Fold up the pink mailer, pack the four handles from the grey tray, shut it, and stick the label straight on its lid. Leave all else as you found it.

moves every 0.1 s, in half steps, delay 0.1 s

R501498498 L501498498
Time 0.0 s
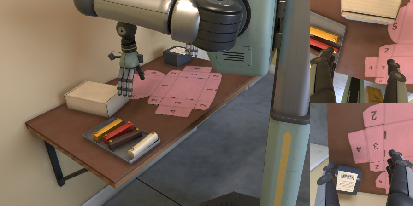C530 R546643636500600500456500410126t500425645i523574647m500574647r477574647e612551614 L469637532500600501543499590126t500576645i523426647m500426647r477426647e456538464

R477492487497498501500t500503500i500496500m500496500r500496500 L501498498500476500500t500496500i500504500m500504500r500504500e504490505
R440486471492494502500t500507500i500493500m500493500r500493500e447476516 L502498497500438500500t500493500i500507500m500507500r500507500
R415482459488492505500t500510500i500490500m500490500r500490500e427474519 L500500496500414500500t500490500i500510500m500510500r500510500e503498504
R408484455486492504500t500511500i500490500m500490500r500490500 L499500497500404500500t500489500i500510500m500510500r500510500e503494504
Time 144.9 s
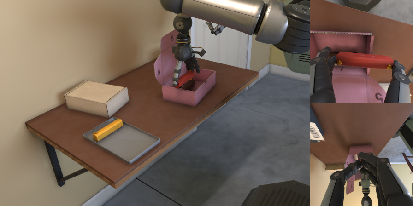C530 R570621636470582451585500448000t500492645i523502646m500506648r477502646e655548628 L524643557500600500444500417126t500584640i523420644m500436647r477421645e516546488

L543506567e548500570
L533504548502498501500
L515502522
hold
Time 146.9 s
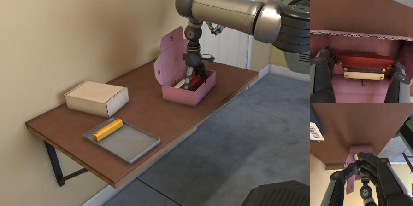C530 R570621636470582451585500448000t500492645i523502646m500506648r477502646e655548628 L535661576500600500447500415126t500584640i523420644m500436647r477421645e527556508

L495522502
L495510502
L496504500
hold
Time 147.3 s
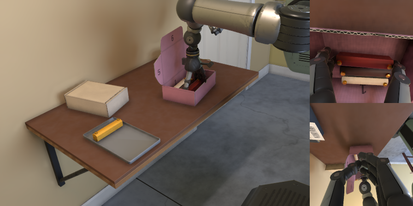C530 R570621636470582451585500448000t500492645i523502646m500506648r477502646e655548628 L534665576500600500447500415126t500584640i523420644m500436647r477421645e528560510

hold
hold
L499498497t500498501m500499500
L499496497t500499500m500500501
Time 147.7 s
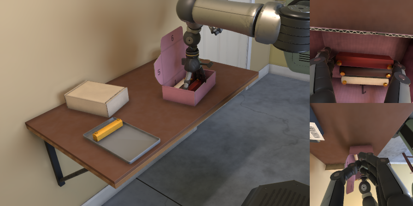C530 R570621636470582451585500448000t500492645i523502646m500506648r477502646e655548628 L534666576500600500447500415126t500584640i523420644m500436647r477421645e528561510

Lt500501499i500499499m500500501r500499499
Lm500501500
Lt500502499i500498499m500500499r500498499
L501498498t500502499i500498499m500499500r500498499
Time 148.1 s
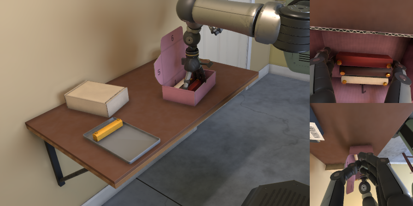C530 R570621636470582451585500448000t500492645i523502646m500506648r477502646e655548628 L533665576500600500447500415126t500584639i523420644m500434647r477420644e528560510

L501494498t500505497i500495497m500495500r500495497
L501488498t500502498i500498498m500492499r500498498
L499470497t500500501i500500499m500489497r500500499e505480503
L497452496t500497502m500490496e500468496
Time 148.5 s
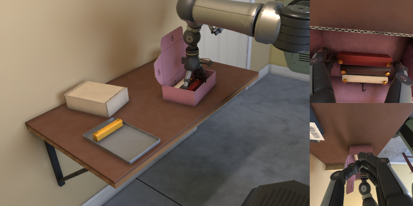C530 R570621636470582451585500448000t500492645i523502646m500506648r477502646e655548628 L534664577500600500447500415126t500587638i523417642m500428646r477417642e528560510

L496436491t500496503i500502501r500502501e497460489
L494428483t500496503
L484432459t500497502
L474444433
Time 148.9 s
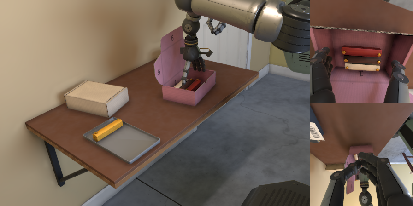C530 R570621636470582451585500448000t500492645i523502646m500506648r477502646e655548628 L532650574499600500447500415126t500584640i523419642m500420643r477419643e527551506

L463462418
L455478413498502499500
L451488411498504499500e463482422
L451492411500504500500e469482421
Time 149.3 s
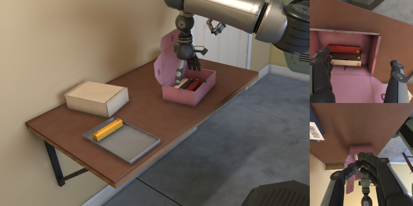C530 R569621635470582451585500448000t500492645i523502646m500506648r477502646e655548628 L524643557500600500446500416126t500583641i523419643m500419643r477419643e517544490

L449494412500504500500
L446496412498504499500
L442498419498504499500
L437500428500504500500
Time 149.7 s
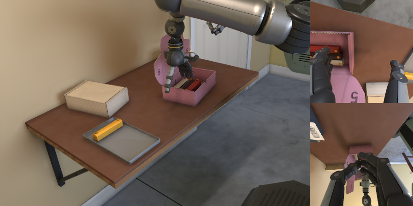C530 R570621635470582451585500448000t500492645i523502646m500506648r477502646e655548628 L512642538500600500443500418126t500583641i523419643m500419643r477419643e511542472

L430500445500504500500
L420498458e496498470
L411498471500502500500e499498490
L404498479500504500500
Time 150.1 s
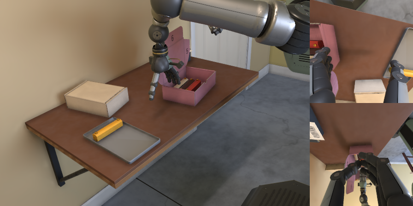C530 R570621635470582451585500448000t500492645i523502646m500506648r477502646e655548627 L496642527500600500441500419126t500583641i523419643m500419643r477419643e508542460

L404500479500504500500
L409502474500504500500
L412502465
L414502457501504503500
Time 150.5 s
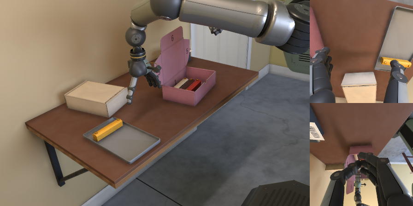C530 R569621635470582451585500448000t500492645i523502646m500506648r477502646e655548628 L475643522501600500439501421126t500583641i523419643m500419643r477419643e508543460

L417502447501504503500e494524499
L421504440500504500500e495526502
L423506436500504500500
L423504436
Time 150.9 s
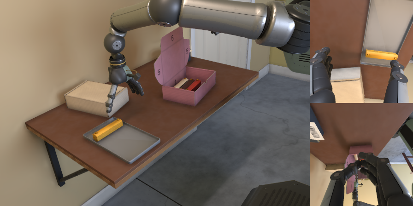C530 R569621635470582451585500448000t500492645i523502646m500506648r477502646e655548628 L457644510501600500436501423126t500583641i523419643m500419643r477419643e507547459

L428504439499502502500e496534523
L435502448499504502500
L461502467
hold
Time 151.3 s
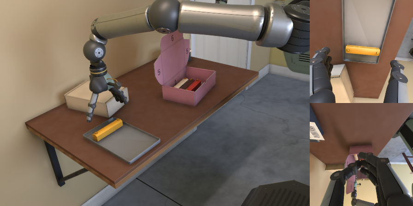C530 R569621635470582451585500448000t500492645i523502646m500506648r477502646e655548628 L442645498501600500435500424126t500583641i523419643m500419643r477419643e506553463

hold
hold
hold
hold
hold
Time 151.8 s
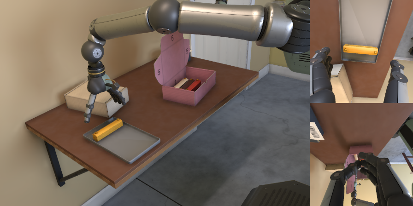C530 R569621635470582451585500448000t500492645i523502646m500506648r477502646e655548628 L441645498500600500435500424126t500583641i523419643m500419643r477419643e506554464

L505500498
hold
hold
hold
L498538503t500503498i500497498m500497498r500497498
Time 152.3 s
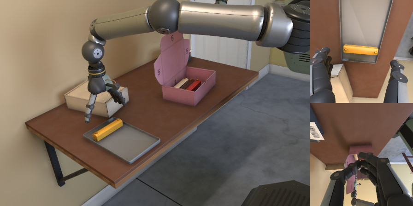C530 R569621635470582451585500448000t500492645i523502646m500506648r477502646e655548628 L441645498500600500435500424126t500583641i523419643m500419643r477419643e506553463

L493576508503502499500t500504497i500496497m500495497r500496497e501572539
L494584506
L498566503
L502542501
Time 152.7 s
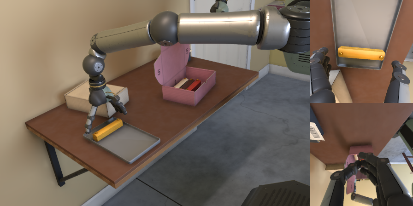C530 R569621636470582451585500448000t500492645i523502646m500506648r477502646e655548628 L440659499501600500434501425126t500586639i523416640m500415640r477416640e506564468

L504524497
hold
hold
hold
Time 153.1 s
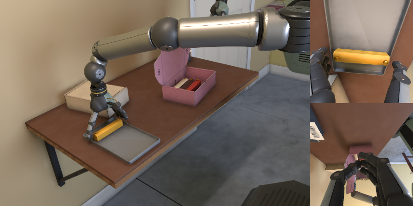C530 R569621635470582451585500448000t500492645i523502646m500506648r477502646e655548628 L440664500501600501434501425126t500586638i523415640m500415640r477415640e507569470

hold
L504498497
hold
hold
L508502498
L511506497
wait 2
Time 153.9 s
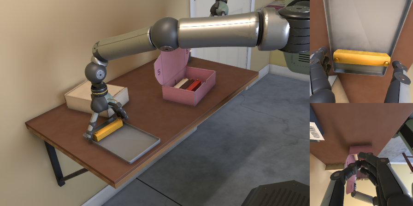C530 R569621635470582451585500448000t500492645i523502646m500506648r477502646e655548628 L440665500500600500434501425126t500586638i523415640m500415640r477415640e506569469

hold
Lt500502500i500506505m500506505r500506505
Lt500494504m500515506
Lt500493505i500505504m500513506r500505504
Lm500507502
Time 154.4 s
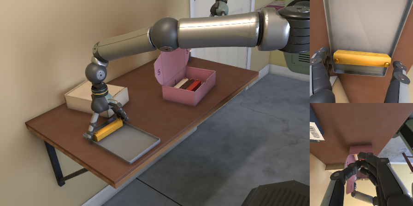C530 R569621635470582451585500448000t500492645i523502646m500506648r477502646e655548628 L441665499500600501434501425126t500587639i523418643m500419643r477418643e506569469

Lm500506501
hold
Lm500506501
Lt500498500m500507501
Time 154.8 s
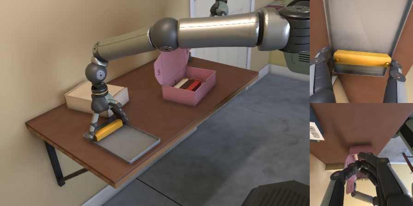C530 R569621635470582451585500448000t500492645i523502646m500506648r477502646e655548628 L441665499500600501434501425126t500581643i523420644m500429646r477421644e506569469

Lm500508501
Lm500509502
Lt500498501m500511502
Lm500512502
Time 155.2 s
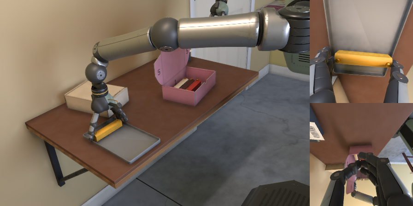C530 R569621635470582451585500448000t500492645i523502646m500506648r477502646e655548628 L441665499500600501434501425126t500581642i523421644m500433646r477421644e506569469

L505492496m500513503
L505468496
L507440499
L518422508
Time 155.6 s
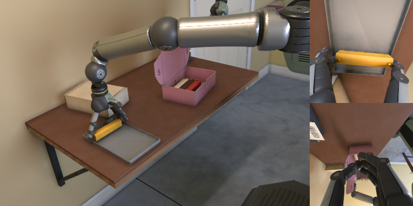C530 R569621635470582451585500448000t500492645i523502646m500506648r477502646e655548628 L441663499500600501434501425126t500583641i523421644m500435647r477421644e506567467

L531422518
L545432530498498499500
L560448540497496496500
L573468550497496496500
